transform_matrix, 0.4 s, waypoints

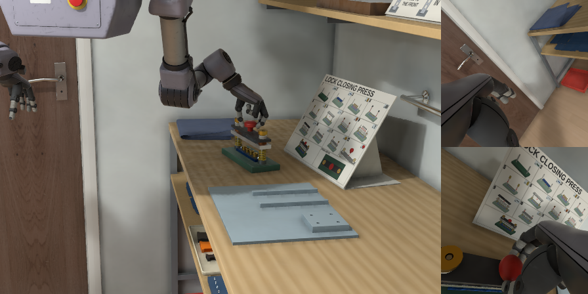R 543 -334 128, -1 1 -100, 20 -98 -1, 34, tips 13 24 124, 23 74 125, 5 72 125, -12 42 56, -28 39 52. L 319 341 175, 0 0 -100, -100 0 0, 96, tips 15 12 123, 26 -105 124, 5 -106 125, -16 -106 122, -40 -102 103. Base. Camera -1368 -649 589, 94 20 -27, 21 -98 1
right matrix: 0.980 0.201 -0.011 0.543 0.201 -0.980 0.007 -0.334 -0.010 -0.009 -1.000 0.128; gripper: 0.034; thumb: 0.013 0.024 0.124; index: 0.023 0.074 0.125; middle: 0.005 0.072 0.125; ring: -0.012 0.042 0.056; little: -0.028 0.039 0.052
left matrix: 0.000 -1.000 0.001 0.319 -1.000 0.000 0.003 0.341 -0.003 -0.001 -1.000 0.175; gripper: 0.096; thumb: 0.015 0.012 0.123; index: 0.026 -0.105 0.124; middle: 0.005 -0.106 0.125; ring: -0.016 -0.106 0.122; little: -0.040 -0.102 0.103
base: 0.000 0.000 0.000

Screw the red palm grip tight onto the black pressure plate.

right matrix: 0.871 -0.491 -0.010 0.546 -0.491 -0.871 -0.002 -0.336 -0.008 0.007 -1.000 0.130; gripper: 0.020; thumb: 0.017 0.041 0.120; index: 0.022 0.069 0.124; middle: 0.005 0.066 0.123; little: -0.028 0.040 0.051
left matrix: 0.000 -1.000 0.001 0.320 -1.000 0.000 0.001 0.340 -0.001 -0.001 -1.000 0.175
